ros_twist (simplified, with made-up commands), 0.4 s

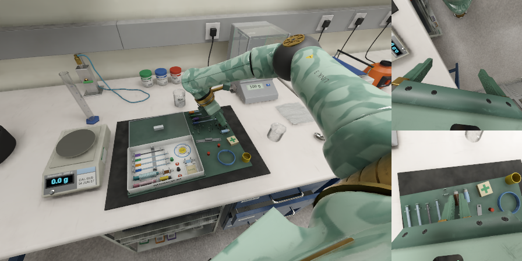R 495 -390 47, -32 -43 -85, -93 30 21, 12. L 342 382 237, 0 -1 -100, -57 82 0, 110. Base. Camera 149 -43 508, 57 -37 -73, -54 -84 0

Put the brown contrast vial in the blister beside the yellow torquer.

right_twist: {linear: {x: -0.042, y: 0.191, z: 0.059}, angular: {x: 0.00, y: -0.01, z: 0.01}}
right_gripper: {position: 0.008}
left_twist: {linear: {x: 0.000, y: 0.000, z: 0.000}, angular: {x: 0.00, y: 0.00, z: 0.00}}
left_gripper: {position: 0.110}
cmd_vel: {linear: {x: 0.000, y: 0.000}, angular: {z: 0.000}}
